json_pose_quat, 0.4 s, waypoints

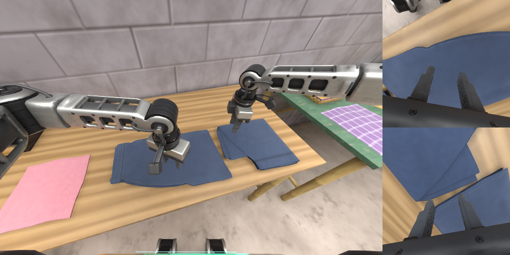R 480 -176 947, 1 2 -100, -100 7 -1, 39. L 320 65 939, 0 2 -100, 40 91 2, 40. Base. Head 0 48. Camera 119 0 1336, 67 0 -74, 0 -100 0
{"right": {"position": [0.480, -0.176, 0.947], "rotation": [0.008, -0.683, 0.730, 0.003], "gripper": 0.039}, "left": {"position": [0.320, 0.065, 0.939], "rotation": [0.000, -0.206, -0.978, -0.008], "gripper": 0.040}, "base": [0.000, 0.000, 0.000], "head": [0.001, 0.839]}

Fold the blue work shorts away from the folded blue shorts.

{"right": {"position": [0.504, -0.161, 0.926], "rotation": [0.022, -0.843, 0.538, 0.004]}, "left": {"position": [0.321, 0.017, 0.920], "rotation": [0.000, -0.117, -0.993, -0.020]}}
